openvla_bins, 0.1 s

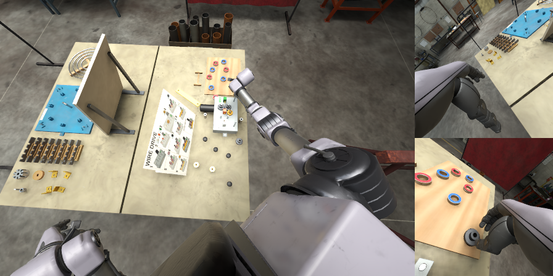R 210 -355 942, 0 32 95, 23 -92 31, 27, tips 15 26 124, 22 68 125, 5 68 125, -11 40 66, -27 38 59. L -441 314 480, 0 32 95, 99 16 -6, 96, tips 15 12 123, 26 -105 124, 5 -106 125, -16 -106 122, -40 -102 103. Base. Camera 842, 0 -32 -95

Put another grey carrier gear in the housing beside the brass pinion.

127 129 133 128 128 128 88 128 128 128 128 128 128 128 128 128 128 128 128 128 128 128 128 128 128 128 128 128 255 128 128 128 128 128 128 128 128 128 128 128 128 128 128 128 128 128 128
